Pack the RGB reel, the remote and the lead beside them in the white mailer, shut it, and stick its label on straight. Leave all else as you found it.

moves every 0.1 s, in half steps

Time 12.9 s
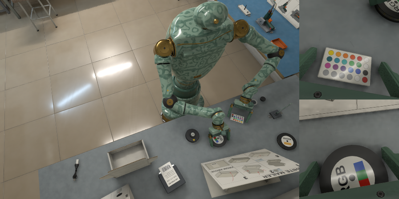C563 R597798318521579442406500465110e516749371 L631797357474569433407500536110e690738446

R500498500500500500460 L501498502499500498460
R500498500500500500460 L501498502499500498460
R500498500500500500460 L498500501500500500460
R497500500500500500490 L498500501500500500490
R498500501500500500490 L498500501500500500490
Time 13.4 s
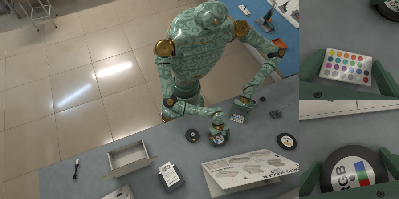C563 R597798318521579442406500465103e516749371 L631797357474569433407500536085e690738446

R498498501500500500490 L498500501500500500490
hold
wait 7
R498484501 L500484500
R500468503 L503464500500498500500
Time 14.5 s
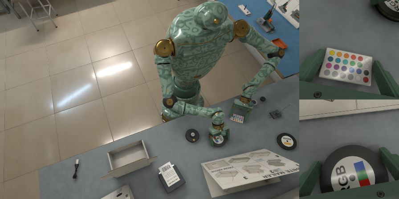C563 R597797318521579442406500465103e515748371 L631797357474569433407500536085e690737446

R499442511 L519436498497494500500
R497424525500502500500 L534418498494488502500
R495420545497502500500 L562414496490478503500
R494426562497504500500 L580424497487470503500
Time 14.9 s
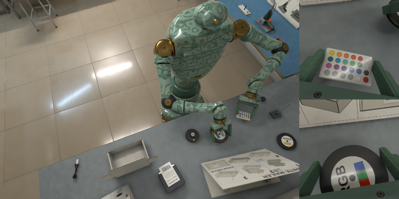C563 R596783323521578442406500466103e513746369 L638781356480566428404500527085e695730450

R493434570497504500500 L590430496486468501500
R493442568497504500500 L584438496486470501500
R493458552 L566452498487476500500
R495472535500502500500 L543468499490484500500
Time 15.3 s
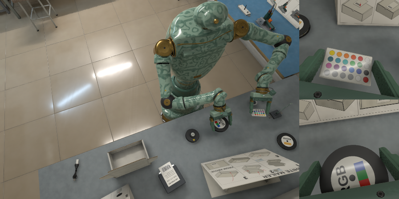C563 R595771336521577439405500468103e513747369 L655769355495559419400500507085e698725459

R498486517500502500500 L520484499496492501500
hold
hold
R500500503
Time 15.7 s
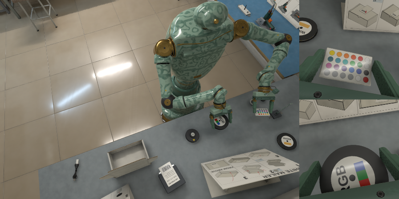C563 R594769338520577439405500469103e513747369 L658767355497557418400500503085e698724460

hold
hold
hold
R498500501
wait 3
B500499500
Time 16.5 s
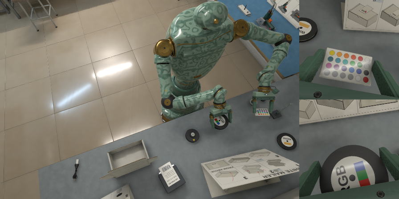C563 R594770338520577439405500469103e513747370 L658767355497557418400500503085e698724460

B500494500
L500498500 B500488501
B500482501
B500476501
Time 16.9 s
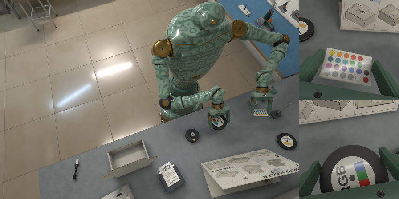C563 R590770337520577439405500469103e509747368 L654767354497557418400500503085e694724459

B500469501
B500463502
B500458502
B500453502
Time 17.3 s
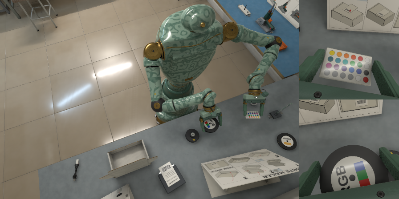C563 R577770333520577439405500468103e495747364 L640767350498557418400500503085e680724456

B500447503
B500443503
B500440503
B500437503
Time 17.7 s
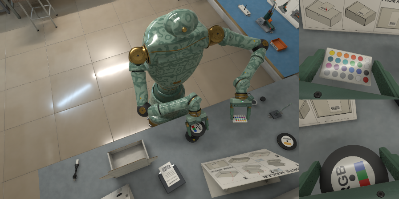C563 R555770327521577439405500467103e474747357 L618767344498557418400500502085e657724450

B500434503
B499432503
B499430504
B500429504
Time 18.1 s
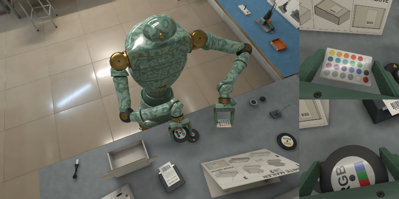C563 R529770319522577440406500466103e447747348 L592767337499557418400500501085e630724443

B500430503
B500428503
B500429503
B500431503
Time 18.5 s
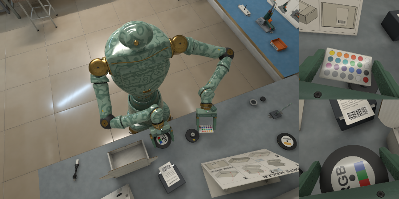C563 R502770310522577440406500466103e420747338 L565767329500557418400500500085e601724435

B500434503
B500436503
B500439503
B500443503
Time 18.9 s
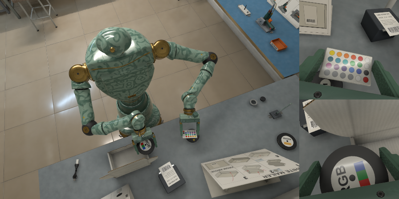C563 R477770302523577440406500465103e395747330 L540767321501557418400500499085e576724428

B500446503
B500452502
B500456502
B499462502
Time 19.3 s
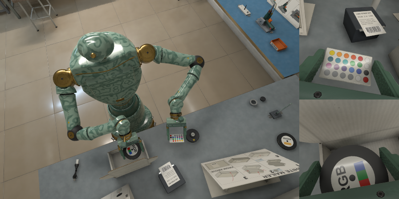C563 R458770295523577440407500464103e376747323 L521767315501557418400500498085e556724422

B499467502
B500473501
B500480501
B500487501
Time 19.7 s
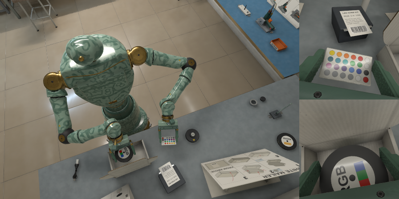C563 R448770292524577440407500464103e365747319 L510767312502557418400500498085e545724419

B500493500
hold
hold
R503500500
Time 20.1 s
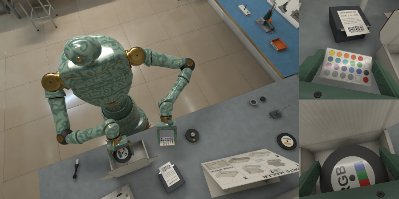C563 R446770291523577440407500464103e364747318 L509767312502557418400500498085e543724419

R512508498501502502500
R525524495504504502500
R529556492
R527582489503502500500
